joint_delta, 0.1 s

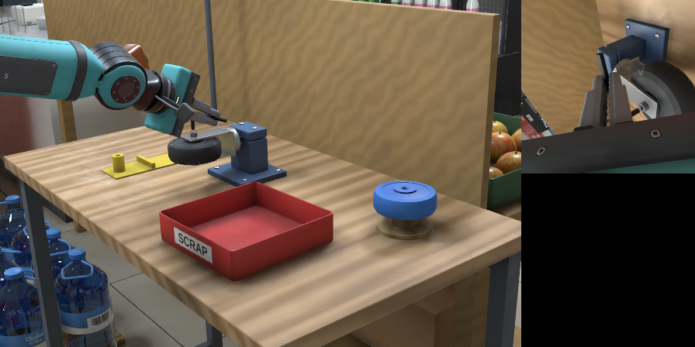R joints -27 -25 130 20 16 -112, 519 255 153, 73 48 -49, -42 -25 -87, 5. Camera 330 -959 481, 21 92 -34, 97 -23 -4

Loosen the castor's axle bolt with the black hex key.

R478511461415572540495
